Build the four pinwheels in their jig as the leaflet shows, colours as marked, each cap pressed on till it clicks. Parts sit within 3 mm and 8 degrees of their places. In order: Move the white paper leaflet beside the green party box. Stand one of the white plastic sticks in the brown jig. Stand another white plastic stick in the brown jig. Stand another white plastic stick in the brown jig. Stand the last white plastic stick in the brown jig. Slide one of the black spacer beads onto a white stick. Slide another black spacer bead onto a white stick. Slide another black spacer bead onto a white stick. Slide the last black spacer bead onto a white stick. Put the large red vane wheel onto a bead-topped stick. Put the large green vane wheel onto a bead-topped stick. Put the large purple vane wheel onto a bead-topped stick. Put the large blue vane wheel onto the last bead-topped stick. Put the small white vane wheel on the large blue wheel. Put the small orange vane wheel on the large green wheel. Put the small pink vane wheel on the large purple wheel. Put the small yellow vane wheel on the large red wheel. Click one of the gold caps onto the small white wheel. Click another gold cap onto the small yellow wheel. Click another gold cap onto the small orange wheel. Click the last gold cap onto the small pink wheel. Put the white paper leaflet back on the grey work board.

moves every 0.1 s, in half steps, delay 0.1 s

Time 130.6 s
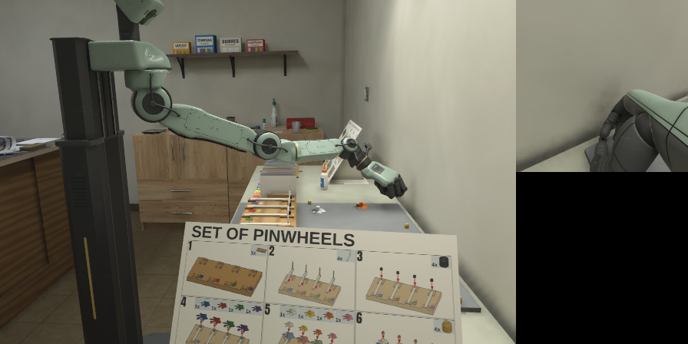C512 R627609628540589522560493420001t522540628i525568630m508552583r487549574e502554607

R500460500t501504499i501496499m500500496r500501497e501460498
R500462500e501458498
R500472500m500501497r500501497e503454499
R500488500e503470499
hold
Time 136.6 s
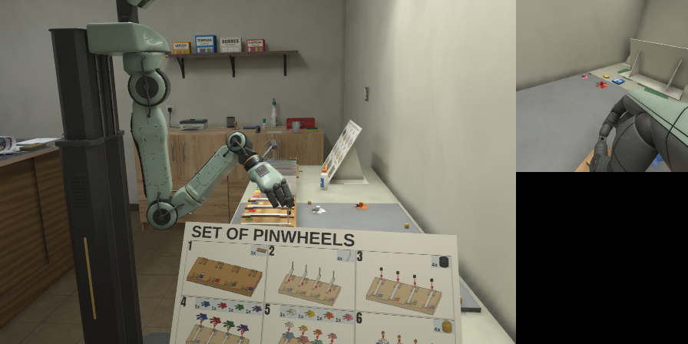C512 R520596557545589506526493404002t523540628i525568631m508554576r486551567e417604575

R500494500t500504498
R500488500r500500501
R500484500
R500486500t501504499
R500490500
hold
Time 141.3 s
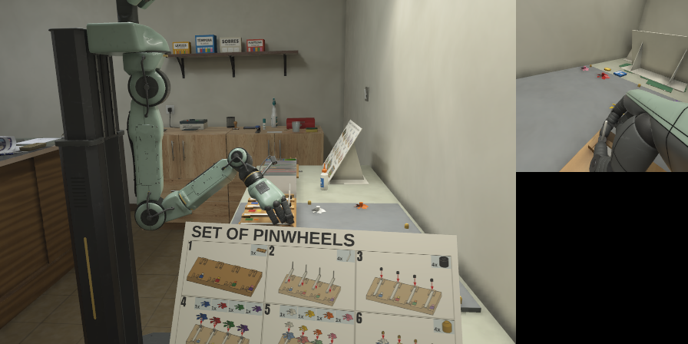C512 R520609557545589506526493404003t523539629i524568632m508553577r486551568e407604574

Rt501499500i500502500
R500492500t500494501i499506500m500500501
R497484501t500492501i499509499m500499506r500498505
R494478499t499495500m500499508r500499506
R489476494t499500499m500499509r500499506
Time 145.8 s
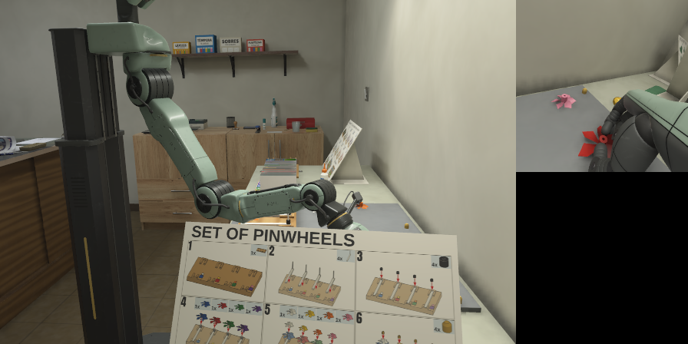C512 R570617470533594510544493410007t522538628i524575631m508552589r487548579e465583539

Rt500502500i500495500
Ri500495500
Rt500498500i499500500
Rt500501499i500499499m500500499r500500499
Rt500504498i501497498m500500496r500500496
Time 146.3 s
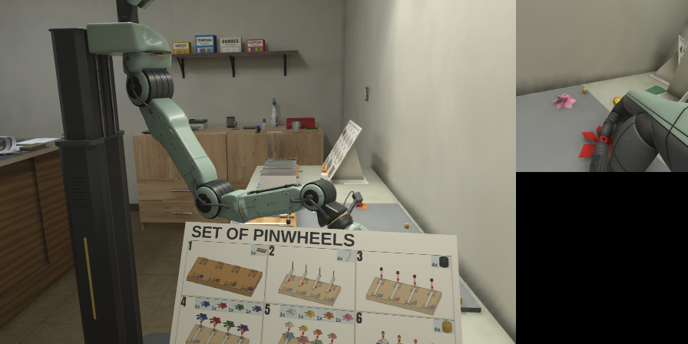C512 R570617470534594509544493410002t522539629i524569631m508552590r487549580e465583539

R500492500i501495497
R498482504m500500496r500500496
R494470515t501505498i501494498m500500496r500500497
R489464528500498500500i501495498m500500496r500500497
R482464551500496500500m500500496r500501497
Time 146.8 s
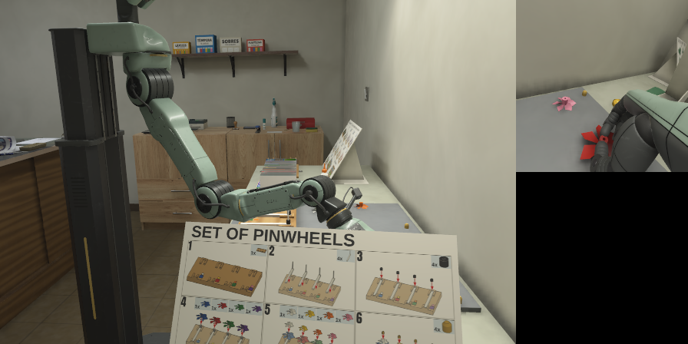C512 R569614471534594509544493410001t522540628i525568630m508552585r487549575e464583539

R475470573500496500500t501506498m500500496r500501497
R468474589500496500500m500500496r500501497
R465474599502494501500
R463476603502494501500m500501497r500501497
R463478603502494501500
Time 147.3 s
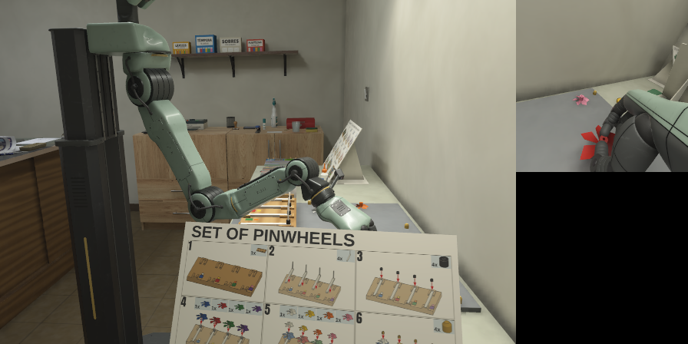C512 R562605491534594510547492412000t522541628i525568630m508552578r486550570e457591550

R463480603502494501500
R465480604502494501500m500501499r500501499
R464482605502494501500
R464482605501494503500
R467482605
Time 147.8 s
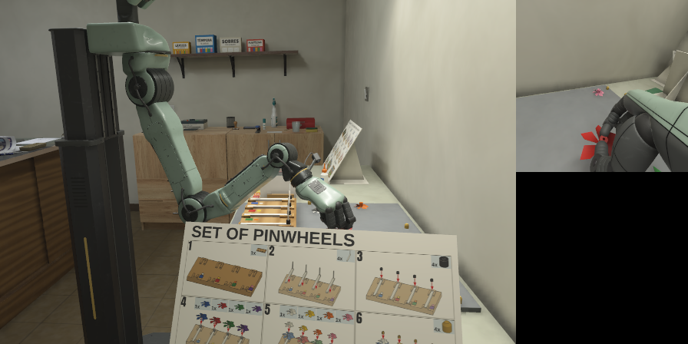C512 R552600520534593511551492414001t522541628i525568630m508554576r486551568e446598562

R468480606504494502500
R466482606504494502500
R466482606502494501500
R467482605
R467484605501496503500
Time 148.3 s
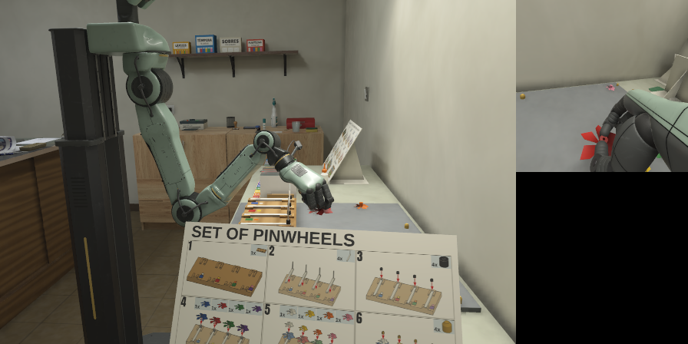C512 R542594548533594513554492416001t522541628i525568630m508554576r486551568e439601572

R467484607501494503500
R467484607
R466488606502494501500
R464490605
R466494602503494504500
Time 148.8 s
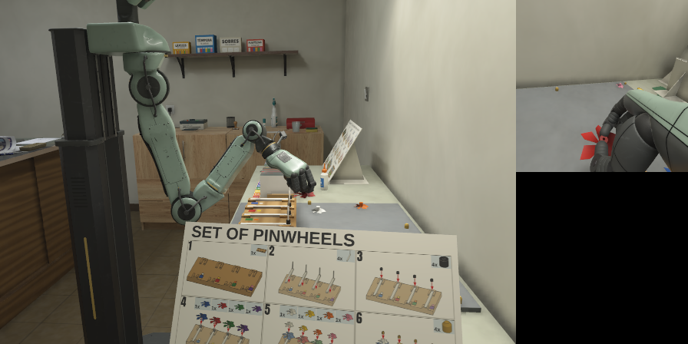C512 R533590577532594513557492418001t522541628i525568630m508554576r486551568e435602579

R470498595
R474504579502496501500
R479508561
R486512538
R494512520502498501500
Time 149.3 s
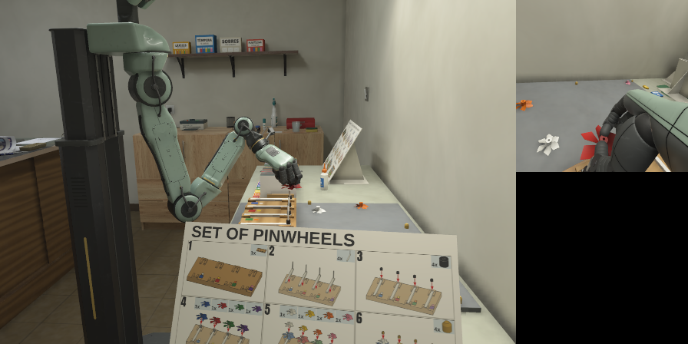C512 R525590600532594515560492420001t522541628i525568630m508554576r486551568e433602585

hold
R499502502
hold
hold
hold
R500500500500506500500
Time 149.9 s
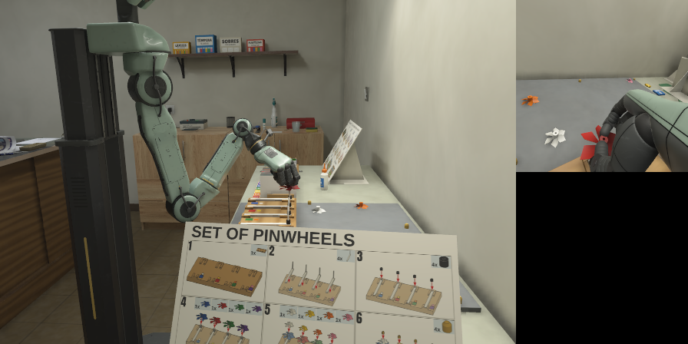C512 R524592603531594516560493421001t522541628i525568630m508554576r486551568e431602585

R502502501500514500500
R501502503500518500500
R501504503500516500500
R502506501499510502500
R501510498
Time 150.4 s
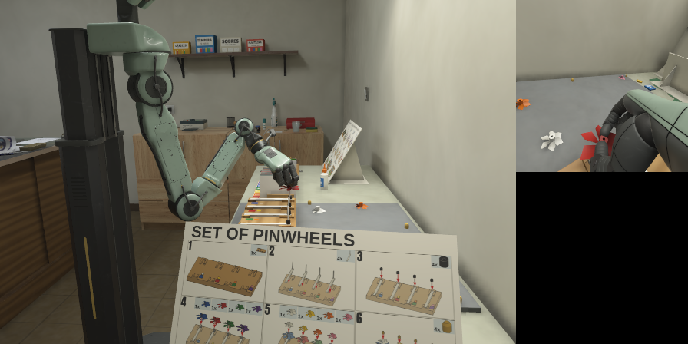C512 R524592603533594512551493414001t522541628i525568630m508554576r486551568e433601587

R500510500
R500510500
R500510500
R500512500
R500512500
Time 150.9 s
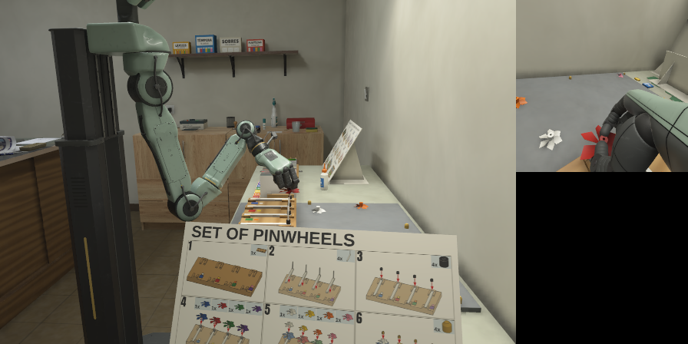C512 R524595603532594511550493413001t522541628i525568630m508554576r486551568e433602587

R500510500
R500510500
R500510500
R500510500
R500510500
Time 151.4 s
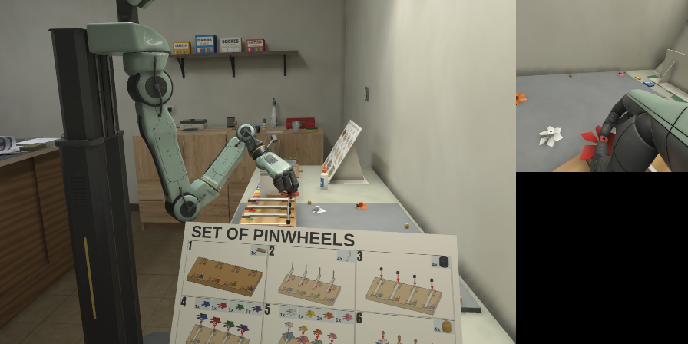C512 R524598603532594511550493413001t522541628i525568630m508554576r486551568e431602586

R500512500
R498512499
R498510499
R500510500
R502510501
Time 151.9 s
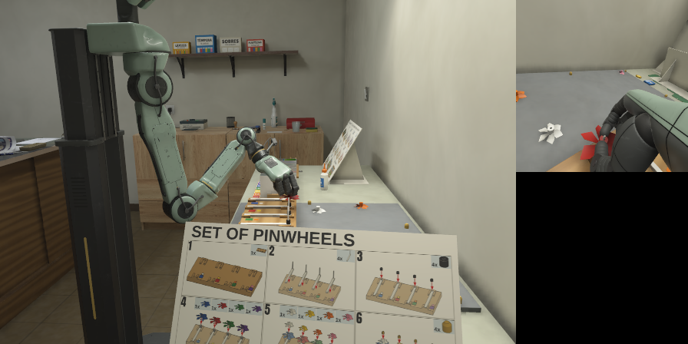C512 R524601603532594511550493413001t522541628i525568630m508554576r486551568e429602584

R500510500t502506498i500495498
R500510500
R500510500
R500512500
R500510500
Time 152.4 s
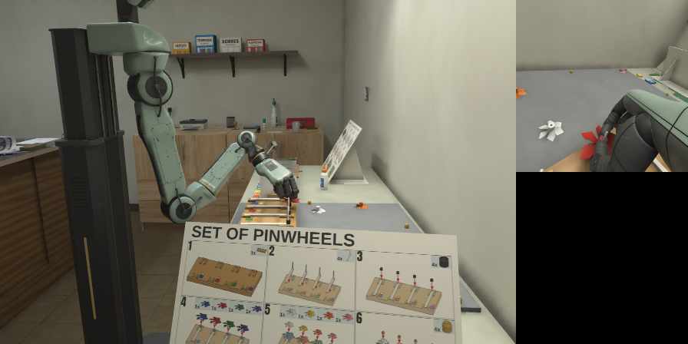C512 R524604603532594511550493413001t523541628i524568631m508554576r486551568e427603583

R500506500
hold
hold
hold
Rt501503499i501497499
Rt500499500i500499500
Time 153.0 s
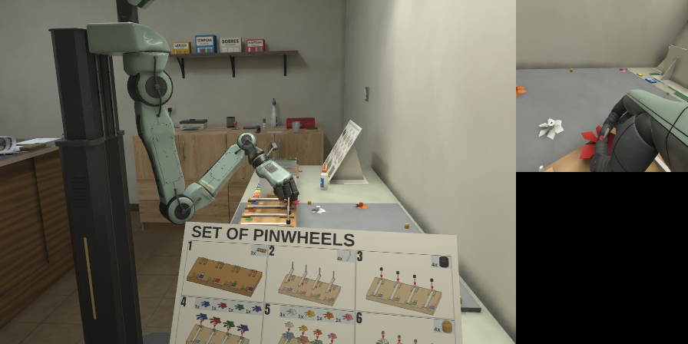C512 R524605603532594511550493413001t523541628i524568631m508554576r486551568e427603583

Ri500501500
Rt500499500
Ri500501500
R499498497t500499500i500501500
R497492496t500494501i499506500m500500501r500500501
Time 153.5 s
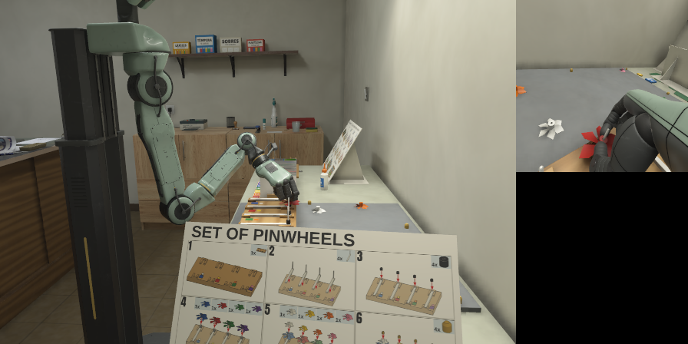C512 R524605603532594511550493413004t523539629i524570631m508554576r486551568e427603583

R493484496t500492500i499510499m500499506r500498505
R486470492t500495500i499508500m500498509r500499506
R482460488t500499500i500503500m500498509r500499506
R483460477t500502500m499500507r500499506
R488466464500498500500m499500505r500499506
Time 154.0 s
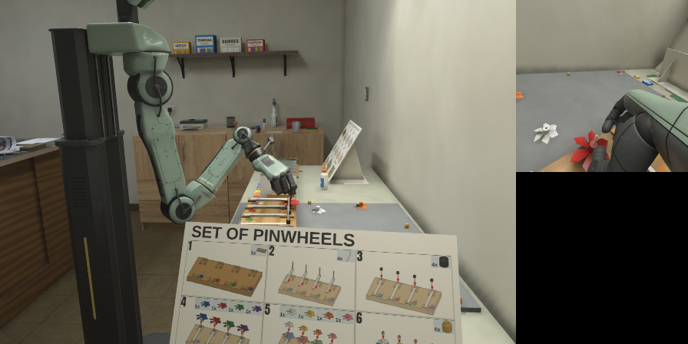C512 R521598601533594511550493413013t523533629i523579631m508552585r486550574e427603583

R494472443500496500500r500499504
R501478421500494500500m500500502r500499502
R505484410500494500500
R506488404498496499500r500500501
R506494404498496499500
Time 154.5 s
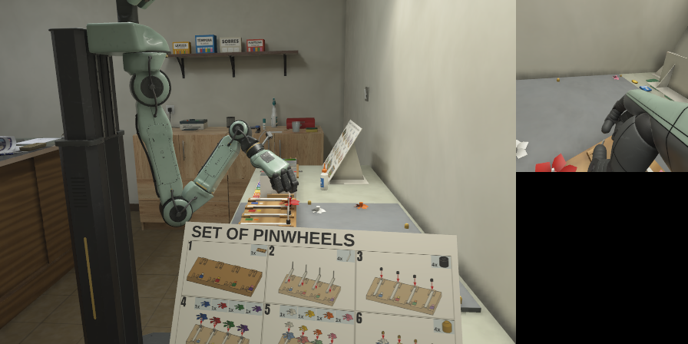C512 R521592581532594514554494416011t523535629i524578631m508552589r487548579e426603579

R504496404
R501498405498498499500
R500502407497496501500
R498506406499496502500
R497510408498496499500
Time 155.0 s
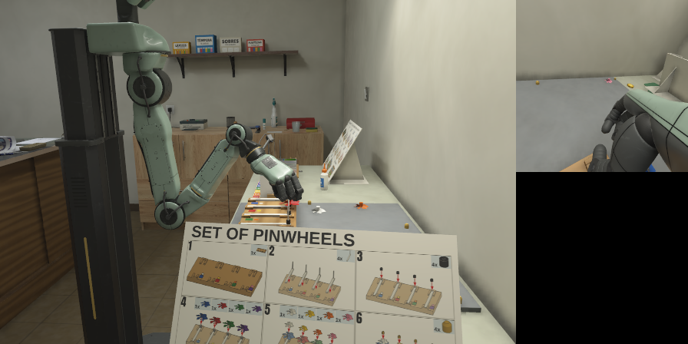C512 R521591555530594515558494418011t523535629i524578631m508552590r487549580e424603575

R496512410498494499500
R495514409498494499500
R493518403498494499500
R492522400499494497500
R491524398499494497500
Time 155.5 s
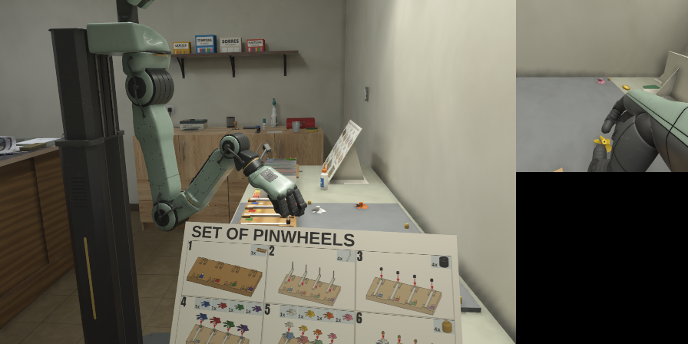C512 R519595529530594517563494422011t523535629i524578631m508552590r487549580e424603570

R492524396498494499500
R493526394500494500500
R494526397500494500500
R492526405498494499500
R495524420498496499500
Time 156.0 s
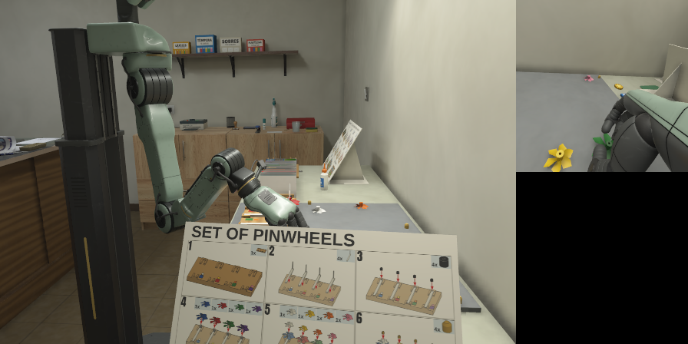C512 R517602501529594520568494427011t523535629i524578631m508552590r487549580e428602561

R497522437498498499500
R501520460498498499500
R503518481
R503512495
hold
